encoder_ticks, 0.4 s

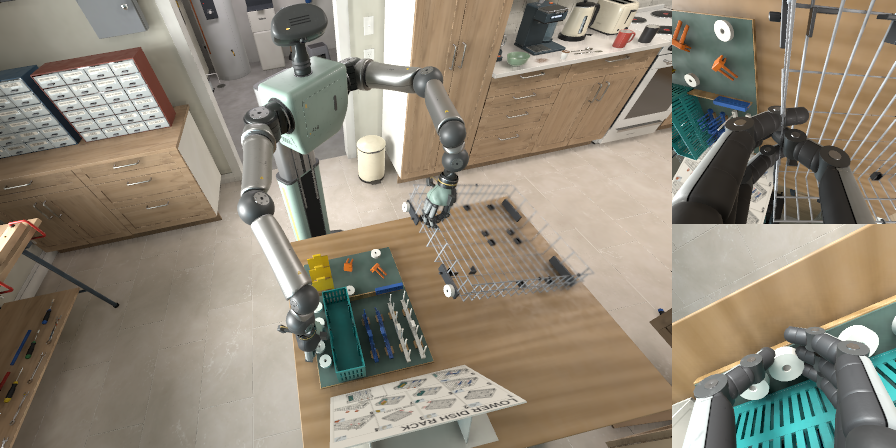R joints 84 48 -121 41 -64 25 -34, 561 -581 30, -3 4 -100, -54 84 5, 19, tips 0 -18 143, 23 10 142, 0 19 145, -23 24 147. L joints 98 6 -104 59 -66 23 23, 655 -44 208, 2 -32 -95, 59 77 -24, 0, tips 0 -4 140, 23 13 136, 0 -12 148, -23 3 144. Torso joints 835. Base. Camera 914 -732 1014, -49 45 -75, 75 66 -10
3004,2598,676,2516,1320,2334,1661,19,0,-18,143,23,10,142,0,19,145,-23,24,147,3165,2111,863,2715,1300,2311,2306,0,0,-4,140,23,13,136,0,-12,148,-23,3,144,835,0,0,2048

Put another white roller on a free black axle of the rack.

3081,2640,686,2589,1257,2298,1659,6,0,-12,141,23,15,145,0,14,145,-23,14,145,3168,2113,864,2718,1298,2312,2307,0,0,-28,120,23,18,132,0,17,134,-23,8,142,835,0,0,2048
